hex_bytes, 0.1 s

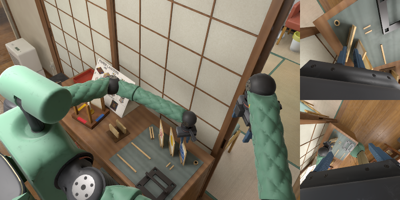R 374 712 569, 0 100 0, 9 0 -100, 110. L 252 1196 837, 3 100 0, -99 3 -12, 22. Camera 1392, 3 71 70, 100 -4 0

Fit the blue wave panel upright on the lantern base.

80080080080080080000080A7FD83A800800800CD1
